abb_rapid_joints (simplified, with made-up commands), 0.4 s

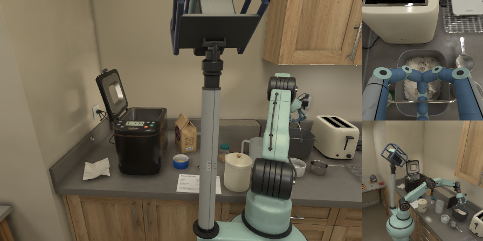R joints 18 42 59 -36 67 -155, 598 -345 224, 0 -59 -80, -87 40 -30, 0, tips 0 -9 129, 6 3 128, -7 3 129. Torso joints 313. Base. Camera -645 243 699, 93 8 -37, 8 -100 -1
MoveAbsJ [18.3,41.7,59.3,-36.3,66.5,-155.5], v10, fine, tool0;
g_MoveTo 0.0;
Set_thumb [0.0,-9.0,129.3];
Set_index [6.2,3.1,128.4];
Set_middle [-6.7,3.3,128.9];
Set_torso [313.0];
Set_base [0.0,0.0,0.0];

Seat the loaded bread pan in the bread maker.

MoveAbsJ [16.9,40.9,61.9,-45.9,65.6,-149.2], v100, fine, tool0;
g_MoveTo 10.3;
Set_thumb [0.0,-12.8,132.5];
Set_index [11.2,6.0,132.7];
Set_middle [-11.8,7.4,133.3];
